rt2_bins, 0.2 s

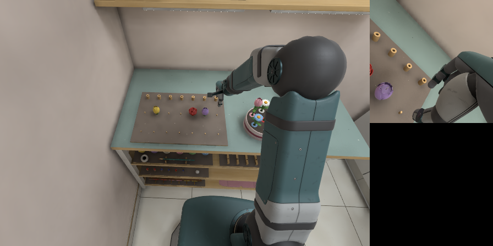R 614 104 143, 0 0 -100, 99 16 0, 28, tips 15 17 125, 15 76 126, 6 43 74. Camera 11 183 790, 56 8 -82, 14 -99 0

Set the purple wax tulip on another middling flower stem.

0 129 156 112 128 128 140 181 128 128 128 128 128 128 128 128 128
